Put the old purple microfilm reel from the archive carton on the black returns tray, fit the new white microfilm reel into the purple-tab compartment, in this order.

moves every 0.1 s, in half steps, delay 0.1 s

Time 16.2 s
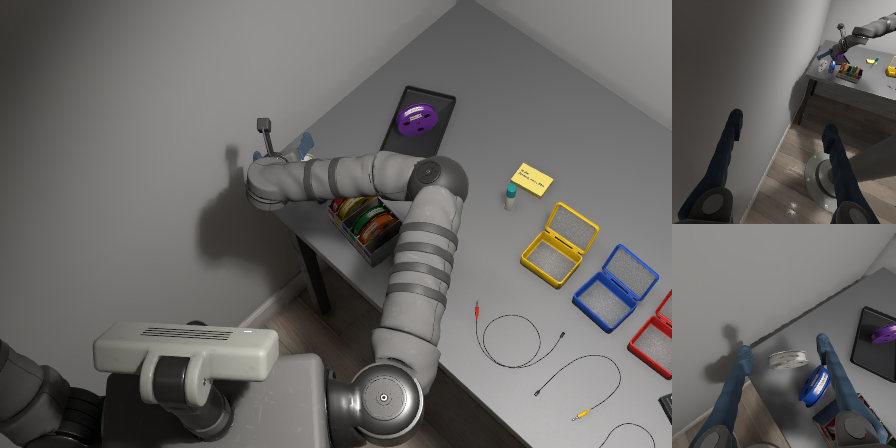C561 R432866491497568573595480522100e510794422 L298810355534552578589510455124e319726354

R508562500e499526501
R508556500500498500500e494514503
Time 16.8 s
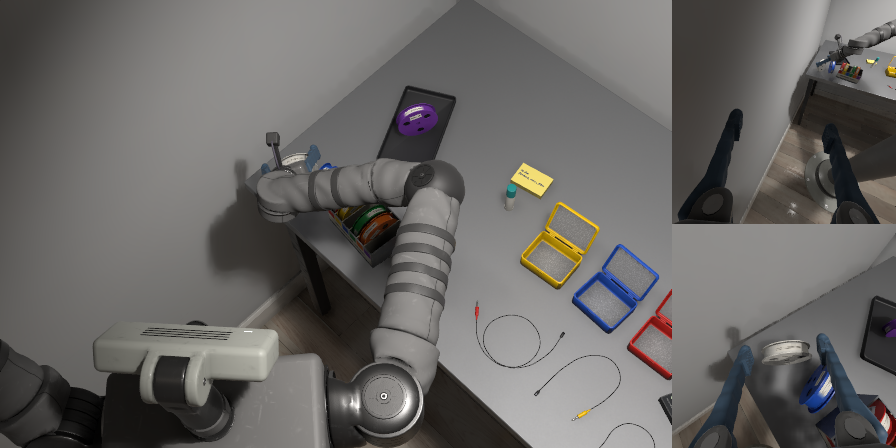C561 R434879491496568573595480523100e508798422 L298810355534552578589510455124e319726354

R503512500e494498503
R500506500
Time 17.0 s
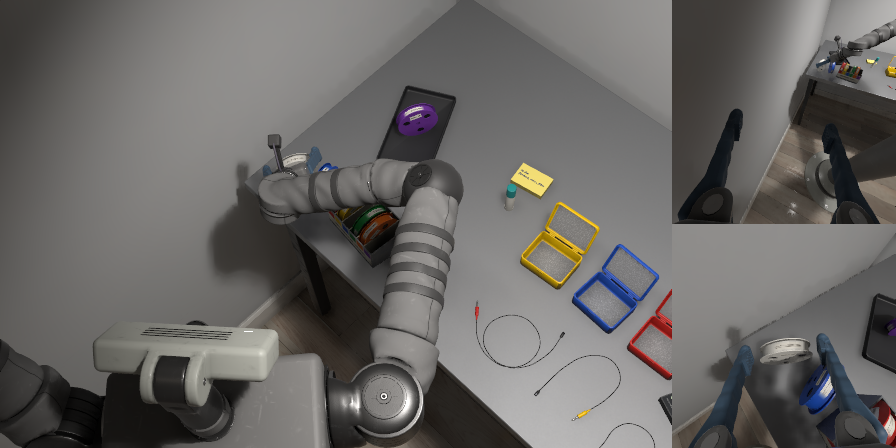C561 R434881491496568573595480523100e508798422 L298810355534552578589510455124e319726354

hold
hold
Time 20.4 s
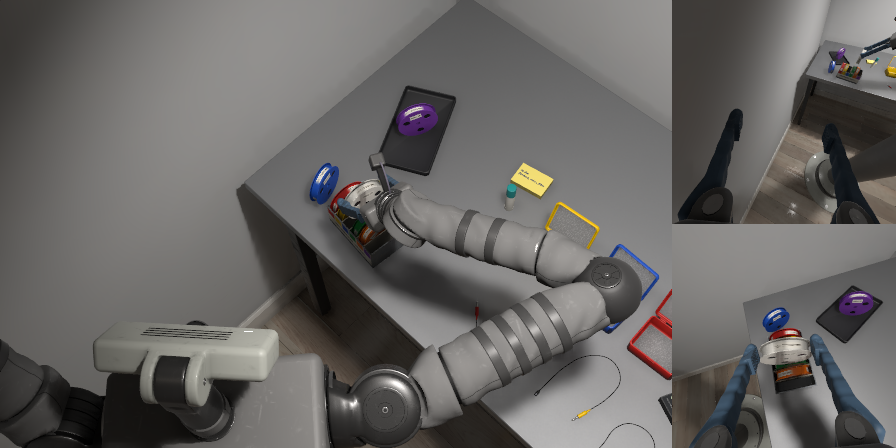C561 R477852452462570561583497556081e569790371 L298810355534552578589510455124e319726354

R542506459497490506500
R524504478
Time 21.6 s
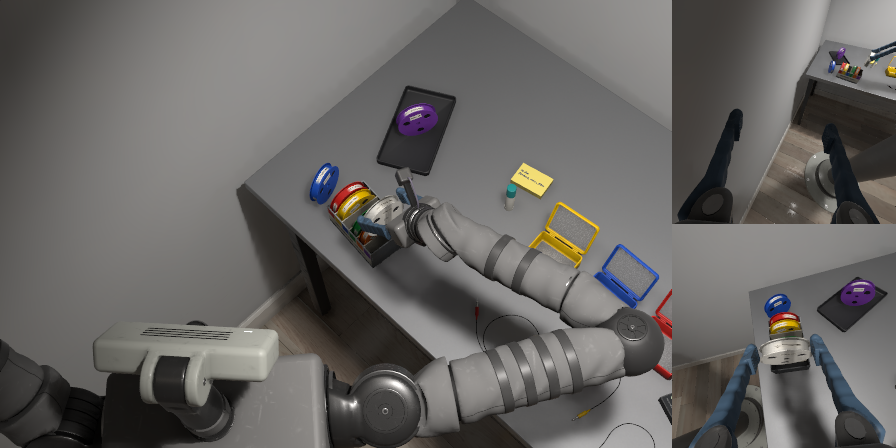C561 R484854445456569557579500561081e575798353 L298810355534552578589510455124e319726354

R500554500
R500540500
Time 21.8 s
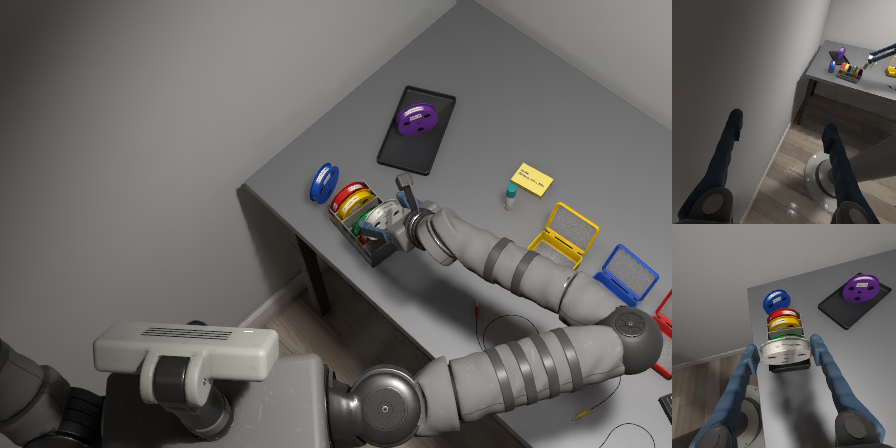C561 R484859445456569557579500561081e575798354 L298810355534552578589510455124e319726354

R500524500
hold
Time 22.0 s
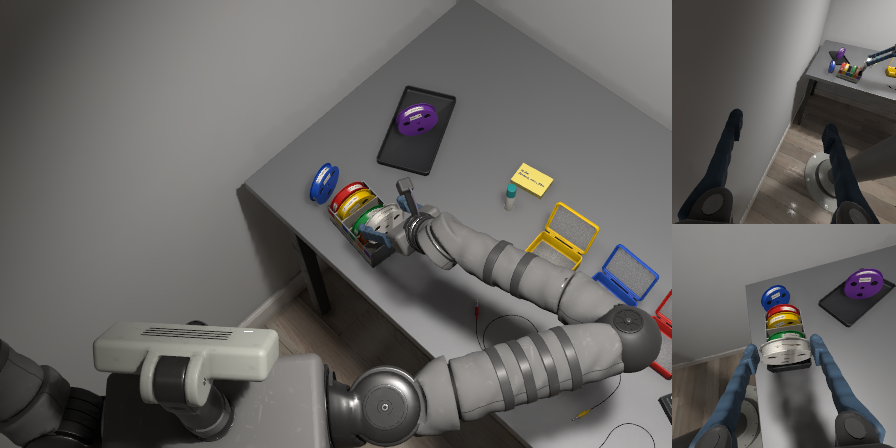C561 R484862445456569557579500561081e575799355 L298810355534552578589510455124e319726354

R501504499
hold
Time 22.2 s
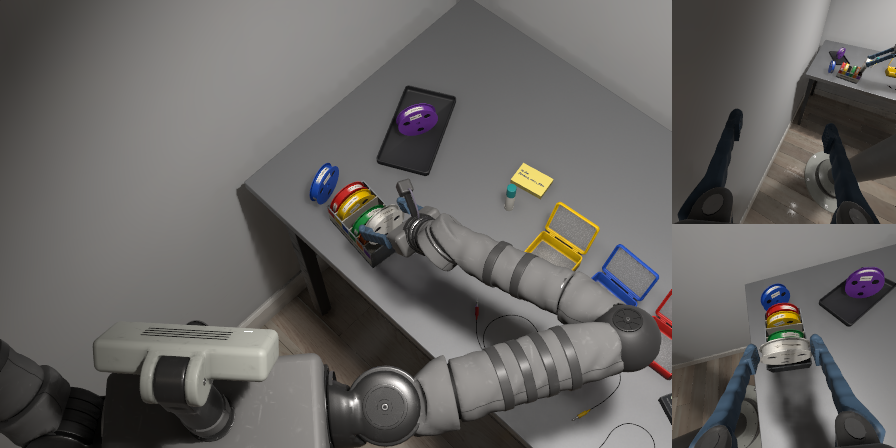C561 R484863445456569557579500561081e575799355 L298810355534552578589510455124e319726354

hold
hold
hold
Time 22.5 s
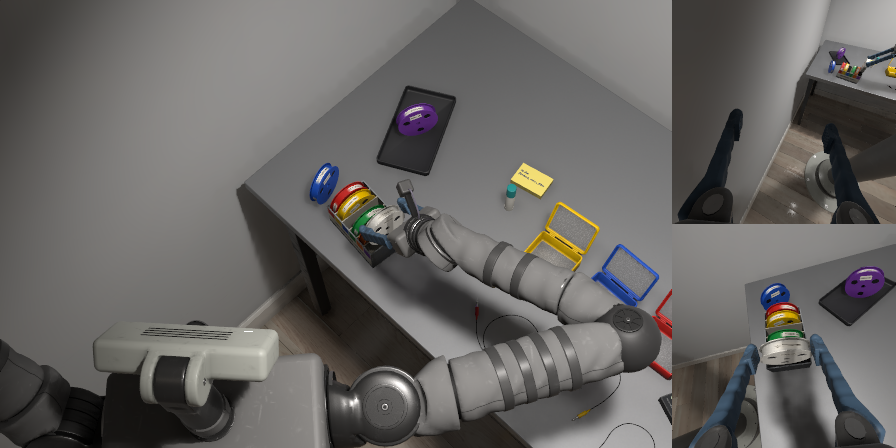C561 R484863445456569557579500561081e575799355 L298810355534552578589510455124e319726354

hold
R500508500
R499518499
R499530499
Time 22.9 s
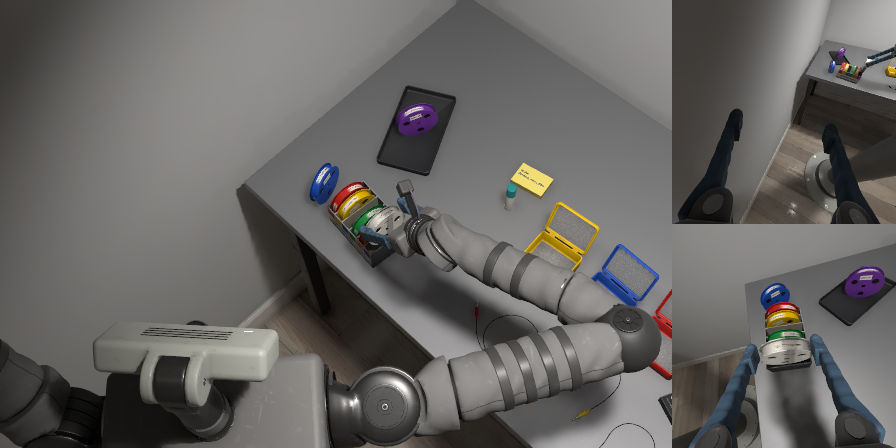C561 R484863445456569557579500561081e575799355 L298810355534552578589510455124e319726354

R500538500
R500546500
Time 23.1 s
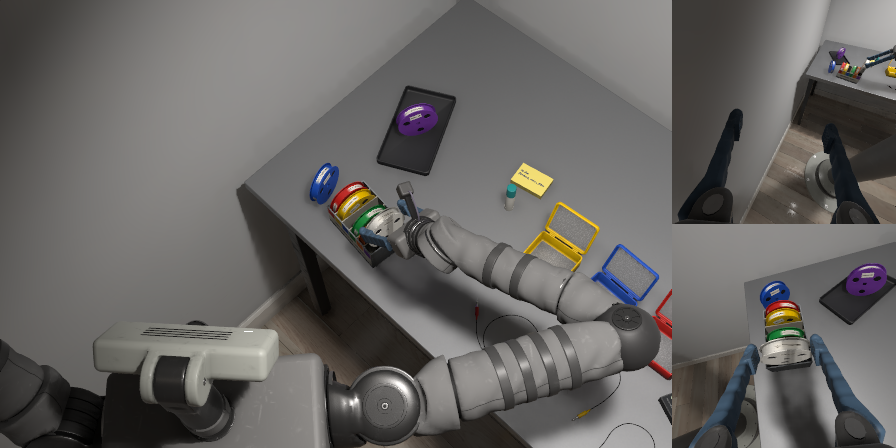C561 R484866445456569557579500561081e575799356 L298810355534552578589510455124e319726354

R500552500
R500552500
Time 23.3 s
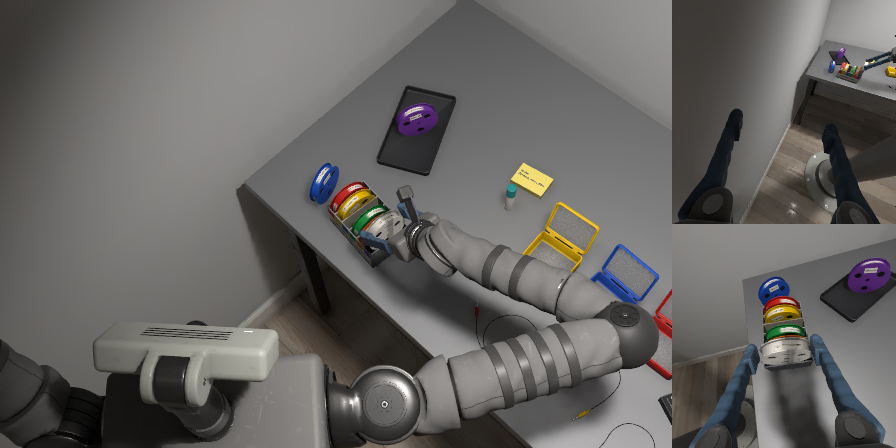C561 R484869445456569557579500561081e574800357 L298810355534552578589510455124e319726354

R500548500e497518511
R501540499
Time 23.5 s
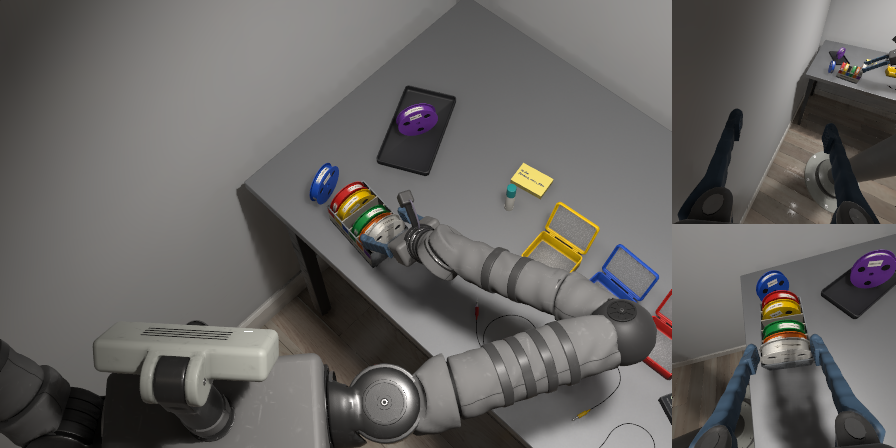C561 R484874445456569557579500561081e574801359 L298810355534552578589510455124e319726354

R501530499
R500518500
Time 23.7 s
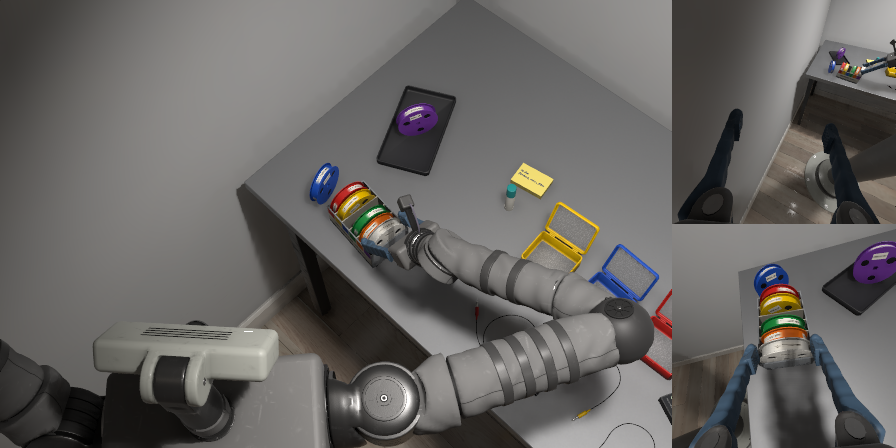C561 R484878445456569557579500561081e574802359 L298810355534552578589510455124e319726354

hold
hold
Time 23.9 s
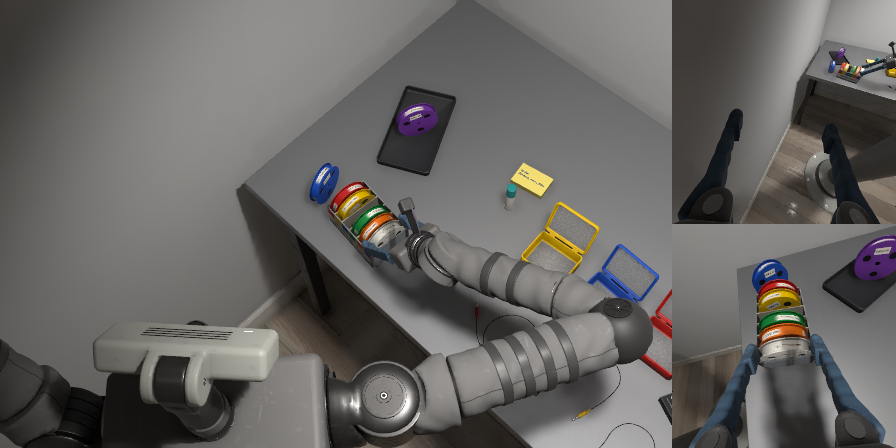C561 R484880445456569557579500561081e574803360 L298810355534552578589510455124e319726354

hold
R500502500500500500529
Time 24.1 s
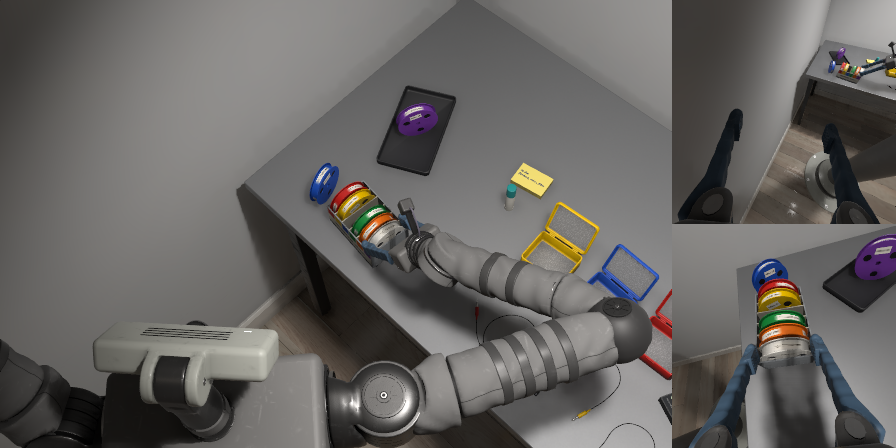C561 R484880445456569557579500561081e574803360 L298810355534552578589510455124e319726354

hold
hold
hold
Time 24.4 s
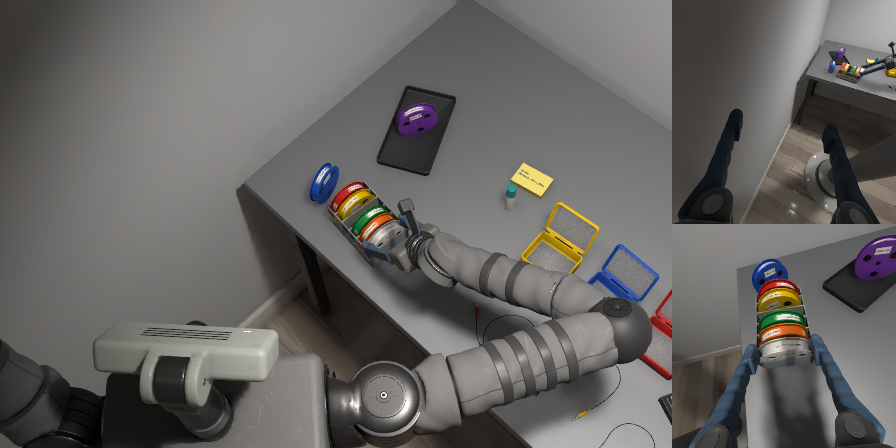C561 R484880445456569557579500561083e574803360 L298810355534552578589510455124e319726354

hold
hold
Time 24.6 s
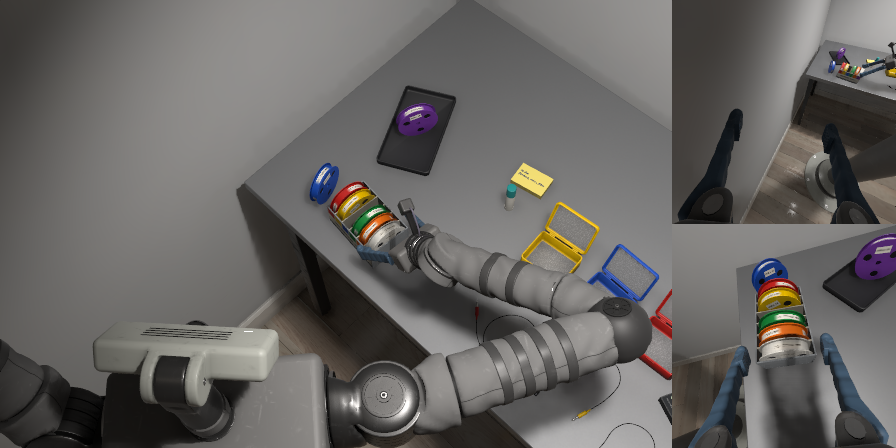C561 R484880445456569557579500561110e573803360 L298810355534552578589510455124e319726354

R500496500
R500480500
R500460500
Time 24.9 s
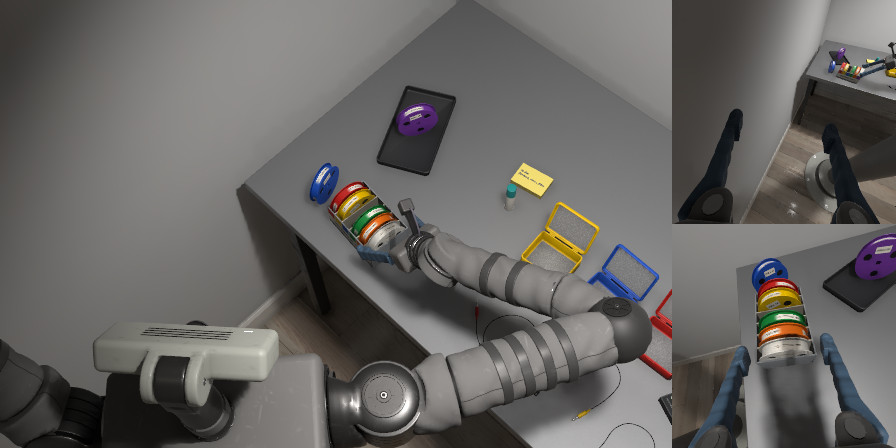C561 R484880445456569557579500561110e573803360 L298810355534552578589510455124e319726354

R501436499
R503418497
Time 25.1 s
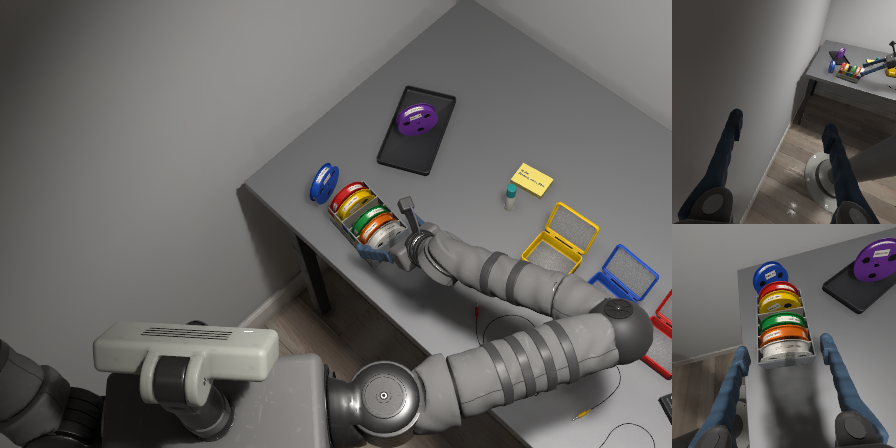C561 R484877445456569557579500561110e574803359 L298810355534552578589510455124e319726354

R505404493
R505398490
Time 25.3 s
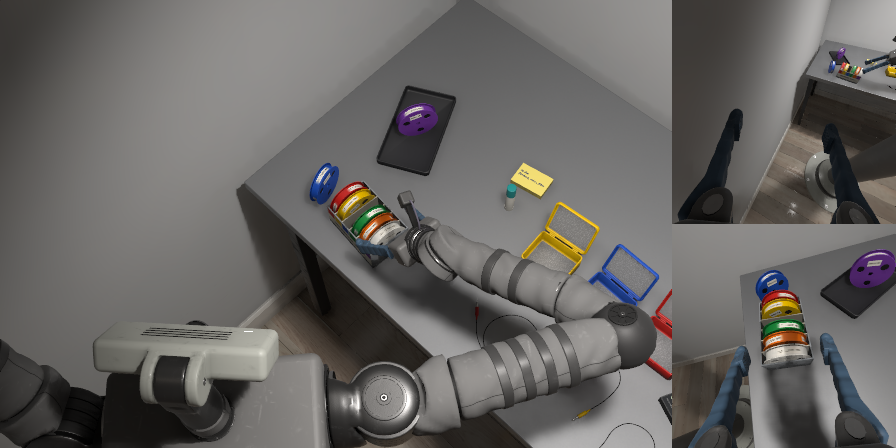C561 R484871445456569557580500561110e575802357 L298810355534552578589510455124e319726354

R508402488
R509410486
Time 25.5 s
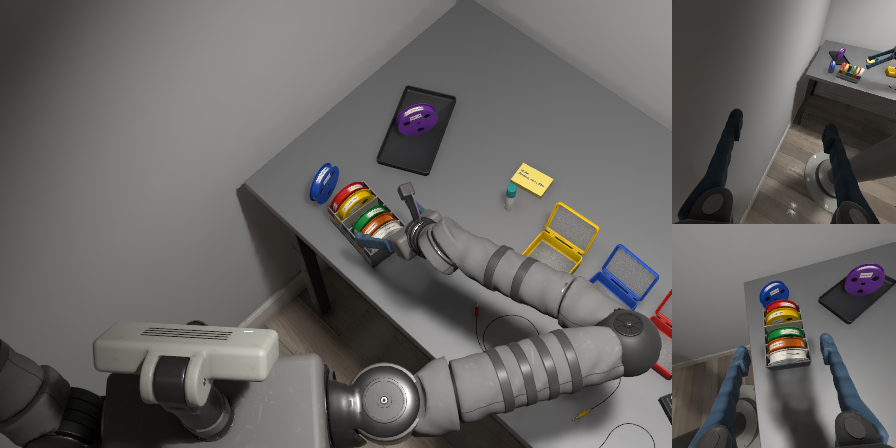C561 R484862444456569557580500561110e575801353 L298810355534552578589510455124e319726354

R508428488
R505448490
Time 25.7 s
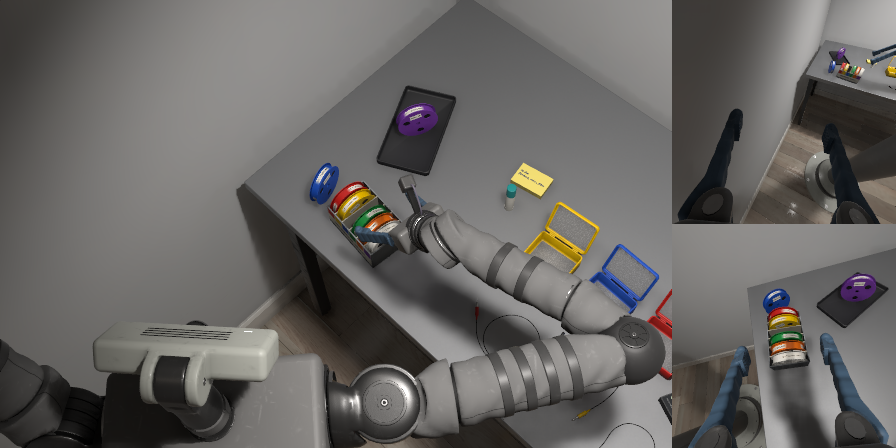C561 R485854443456569557580500561110e576800350 L298810355534552578589510455124e319726354

R503470494
hold
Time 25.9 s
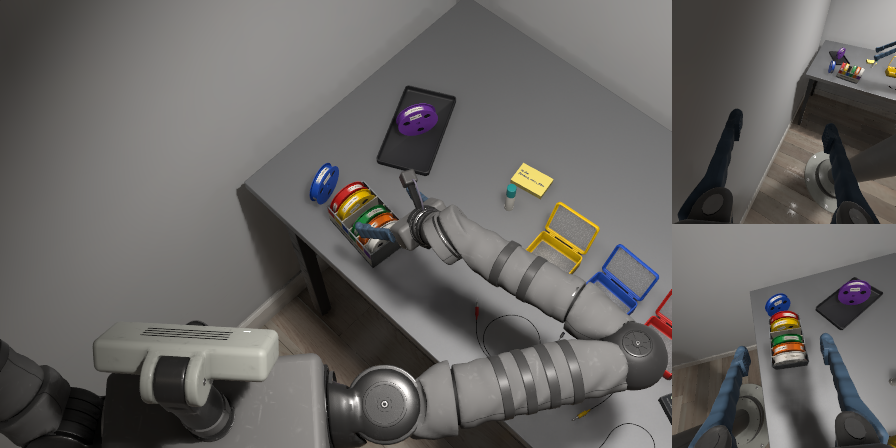C561 R486849442456569557579500561110e576800349 L298810355534552578589510455124e319726354

hold
hold
